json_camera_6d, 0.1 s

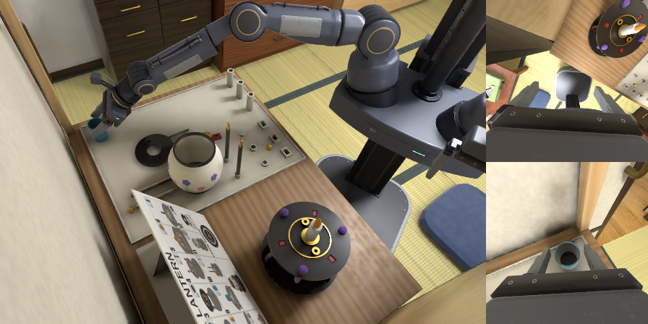R -435 -112 1025, -75 50 44, -20 -80 56, 66. L 409 48 642, -7 58 81, -83 -48 28, 110. Base. Camera 861, 7 -58 -81
{"right": {"position": [-0.435, -0.112, 1.025], "rotation": [-0.632, -0.329, -0.701, -0.204, -0.803, 0.560], "gripper": 0.066}, "left": {"position": [0.409, 0.048, 0.642], "rotation": [-0.553, 0.658, -0.512, -0.831, -0.483, 0.277], "gripper": 0.110}, "base": [0.000, 0.000, 0.000]}

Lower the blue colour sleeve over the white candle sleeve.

{"right": {"position": [-0.436, -0.108, 1.032], "rotation": [-0.631, -0.329, -0.702, -0.204, -0.803, 0.560], "gripper": 0.066}, "left": {"position": [0.409, 0.048, 0.642], "rotation": [-0.552, 0.657, -0.513, -0.831, -0.483, 0.276], "gripper": 0.110}, "base": [0.000, 0.000, 0.000]}
